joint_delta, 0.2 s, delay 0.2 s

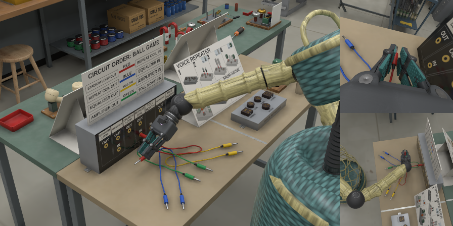R joints 94 43 66 93 -26 -40 96, 785 -51 99, -4 83 -56, 100 5 1, 13. Torso joints 692. Camera -275 743 1139, 63 -55 -55, -66 -75 0

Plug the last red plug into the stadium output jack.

R562506428589495711623487
